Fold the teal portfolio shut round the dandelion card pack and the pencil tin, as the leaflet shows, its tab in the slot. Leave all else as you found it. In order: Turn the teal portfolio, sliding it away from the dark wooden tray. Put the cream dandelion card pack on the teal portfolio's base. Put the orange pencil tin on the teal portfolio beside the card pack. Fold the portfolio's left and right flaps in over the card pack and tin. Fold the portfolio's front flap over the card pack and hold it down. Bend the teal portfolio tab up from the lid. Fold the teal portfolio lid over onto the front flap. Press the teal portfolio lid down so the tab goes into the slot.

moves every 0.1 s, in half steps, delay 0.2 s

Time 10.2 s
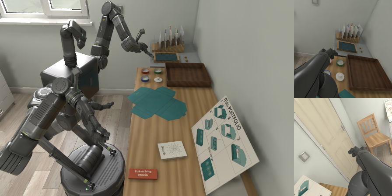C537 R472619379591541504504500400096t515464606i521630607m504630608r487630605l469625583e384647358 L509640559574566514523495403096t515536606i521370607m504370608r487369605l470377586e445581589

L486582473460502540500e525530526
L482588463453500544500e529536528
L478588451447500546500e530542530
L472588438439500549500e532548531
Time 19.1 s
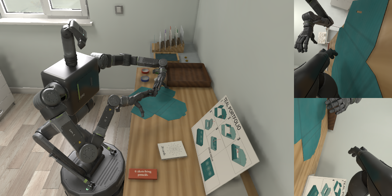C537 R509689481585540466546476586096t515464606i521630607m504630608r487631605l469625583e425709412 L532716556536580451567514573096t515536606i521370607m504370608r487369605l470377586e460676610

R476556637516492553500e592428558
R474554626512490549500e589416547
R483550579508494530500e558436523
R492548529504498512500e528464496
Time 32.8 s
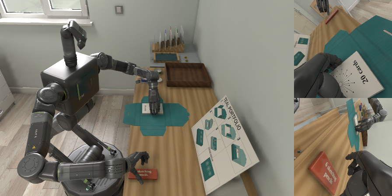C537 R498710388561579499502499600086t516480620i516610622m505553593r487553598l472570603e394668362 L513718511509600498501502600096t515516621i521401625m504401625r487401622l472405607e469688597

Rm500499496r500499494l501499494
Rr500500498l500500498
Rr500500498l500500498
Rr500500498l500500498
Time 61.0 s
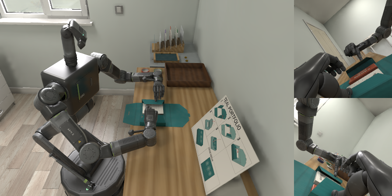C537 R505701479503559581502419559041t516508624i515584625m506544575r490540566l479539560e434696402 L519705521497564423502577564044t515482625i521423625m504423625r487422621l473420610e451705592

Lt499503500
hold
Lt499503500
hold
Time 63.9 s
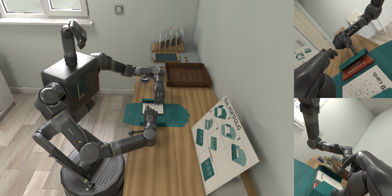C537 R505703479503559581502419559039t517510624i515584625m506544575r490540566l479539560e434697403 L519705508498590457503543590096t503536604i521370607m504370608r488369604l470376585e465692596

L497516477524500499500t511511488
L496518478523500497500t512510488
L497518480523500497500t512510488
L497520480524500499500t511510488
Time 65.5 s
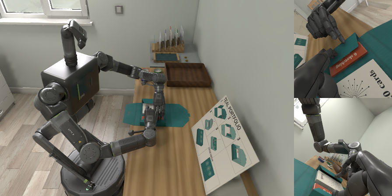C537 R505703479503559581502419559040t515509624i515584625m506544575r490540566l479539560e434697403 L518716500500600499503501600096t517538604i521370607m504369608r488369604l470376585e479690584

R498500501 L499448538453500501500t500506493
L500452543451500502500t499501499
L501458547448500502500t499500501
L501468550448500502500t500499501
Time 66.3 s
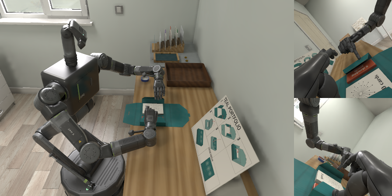C537 R505703479503559581502419559039t515510624i515584625m506544575r490540566l479539560e434697403 L519700514498581442503558581096t515537605i521370607m504370608r488369604l470376585e459694599

Rt500498500 L498514534466502501500
L498514514478502501500
Rt499497500 L499508498
L497496490497500500500
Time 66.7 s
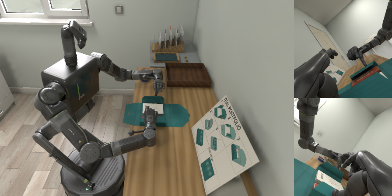C537 R505703479503559581502419559039t515510624i515584625m506544575r490540566l479539560e434697403 L519701523498561421502579561096t515537606i521370607m504370608r488369604l470376585e451703594

R498500501 L497488487
R498500504 L497484482500500500500
R498502507 L497486480
R498502507 L499492478
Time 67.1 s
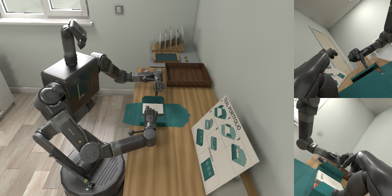C537 R505703479503559581502419559039t515510624i515584625m506544575r490540566l479539560e434697403 L519701522498557418502582557096t515537606i521370607m504370608r488369604l470376585e451705592

R498500507 L497496477
R499500506 L497496477
R498502507 L496496478t500499501
R498502507 L497496477
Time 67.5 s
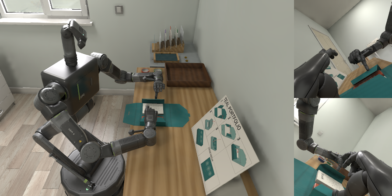C537 R505703481503559581502419559040t515509624i515584625m506544575r490540566l479539560e434697404 L519699518497558418502582558096t515537605i521370607m504370608r488369604l470376585e452705591

R498502507 L497498477
R499502506t500498501 L499500478t500499501
R499502506 L497502482
L497500490
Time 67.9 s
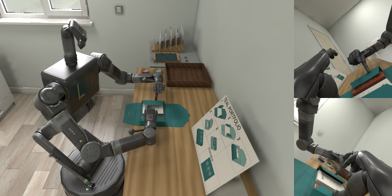C537 R505704482503559581502419559040t515509624i515584625m506544575r490540566l479539560e434698405 L519699514497558418502582558096t515537606i521370607m504370608r488369604l470376585e453706590

Rt500499500 Lt500499501
hold
Rt500500499
hold
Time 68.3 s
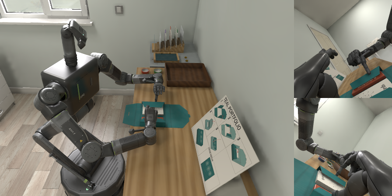C537 R505705483503559581502419559041t515508625i515584625m506544575r490540566l479539560e434698406 L519700512497558418502582558096t515536606i521370607m504370608r488369604l470376585e453707589

R497498500 L498498494
R497498500500502500500 L497498490
L497496490500502500500
hold
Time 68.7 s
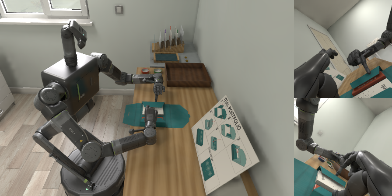C537 R505705483503559581502419559040t515509624i515584625m506544575r490540566l479539560e434698406 L519700512497558418502582558096t515536606i521370607m504370608r488369604l470376585e453707589

R498496497 L498496501503500500500
R496494495t501500500 L499494506507500500500
R497494492 L497492502519500498500e512472529
R497494490 L497492492529500498500
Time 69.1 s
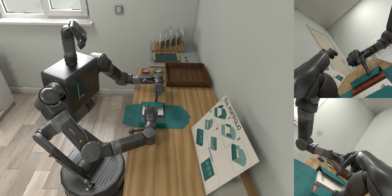C537 R505704483503559581503419559040t515509624i515584625m506544575r490540566l479539560e434698405 L519699511497558419502581558096t515536606i521370607m504370608r488369604l470376585e454707588

R497494490 L497494480539500498500
R497492490 L497498470543500497500
R498494491 L498504464544500499500
R498496491 L496512462544500499500t500501500
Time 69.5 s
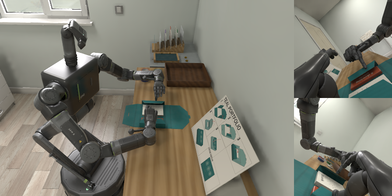C537 R505704482503559581503419559040t515509624i515584625m506544575r490540566l479539560e434698404 L518699510497572431503569572096t515536606i521370607m504370608r488369604l470376585e458700594

L496520465544500499500
Rt501499500 L496526468543500497500
L496532472543498497500
L497536477542498495500t500499500
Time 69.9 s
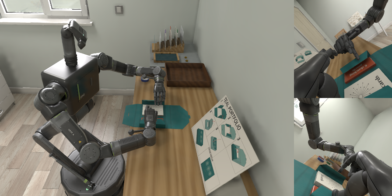C537 R505703480503559581503419559039t516509624i515584625m506544575r490540566l479539560e433698404 L518703504497590457504543590096t515537606i521370607m504370608r488369604l470376585e468691595

L497540480540500497500t497499500
R497496500 L497542482539500498500
L497530487529500498500t500499500
L498512494
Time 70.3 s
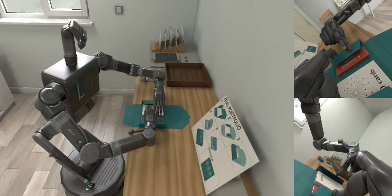C537 R505703480503559581503419559039t516509624i515584625m506544575r490540566l479539560e433698404 L518711500499599486504514599096t515537606i521370607m504370608r488369604l470376585e477688589

R497498500
Rt499500500 L497500500500500500500t501500500
Lt501500500
Lt502500500
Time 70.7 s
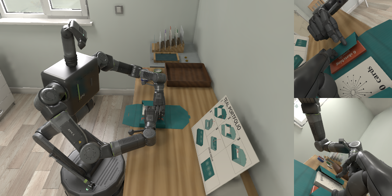C537 R505703480503559581503419559040t516509624i515584625m506544575r490540566l479539560e433698404 L518715499500600499504501600096t514536606i521370607m504370608r488369604l470376585e480688585

Rt499500500
R484488492t500494500i500506500
R464474482498502497500t500489500i500512500e472496461 L497498500
R439476474487506487500t500484500i500516500
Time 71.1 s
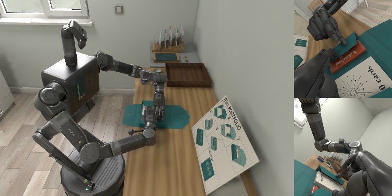C537 R505703480503559581503419559040t516509624i515584625m506544575r490540566l479539560e433698404 L518715499500600499504501600096t515536606i521370607m504370608r488369604l470376585e480688585

R419496474473510475500t500484499i500516498
R402518477462512466500 Lt501499501
R396526479452514461500t500495499
R393530482450514458500e411460414 Lt500499501
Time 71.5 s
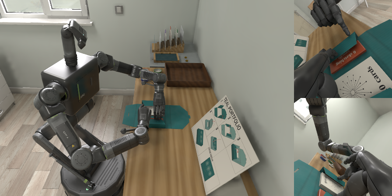C537 R495700476512566575498425566064t515493624i515602625m506544575r490540566l479539560e424697392 L518715499500600499504501600096t515537605i521370607m504370608r488369604l470376585e480688585

R394532483453514458500
R399536487455512459500
R410540498460512460500 Lt500500501
R432548520470510465500e442530507
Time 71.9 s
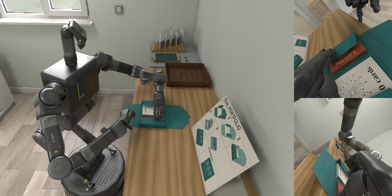C537 R475708471539580546490454588070t515488623i515603625m506544575r490540566l479539560e406690376 L518715499500600499504501600096t515536606i521370607m504370608r488369604l470376585e480688585

R457562546481506469500e456570541
R481566570490502475500
R496556586494500479500
R506536594497500487500
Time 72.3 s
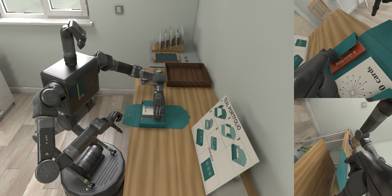C537 R462718474561575526487477596070t515488623i515603625m506544575r490540566l479539560e393695375 L518715499500600499504501600096t515536607i521370607m504370608r488369604l470376585e480688585

R512516594 Lt500500499
R519502577
R528494549
R533482523498502501500
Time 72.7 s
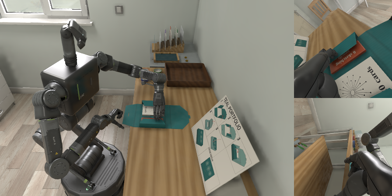C537 R463726492568569524486480597070t515488623i515603625m506544575r490540566l479539560e395711393 L518715499500600499504501600096t515536607i521370607m504370608r488369604l470376585e480688585

R526464508497504502500
R518446501495506504500
R516436498492506503500
R522430499489510506500 Lt500499501
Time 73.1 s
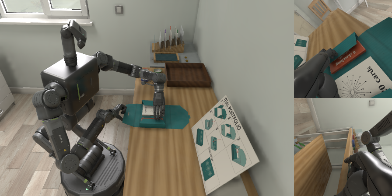C537 R468723499567570522487481597070t516488623i515603625m506543575r490540566l479539560e404714401 L518715499500600499504501600096t515537605i521370607m504370608r488369604l470376585e480688585

R530424500487512510500t499500500
R540428500484514512500 Lm501500500
R553434500484512512500
R562446498485512509500t498500500e587456544
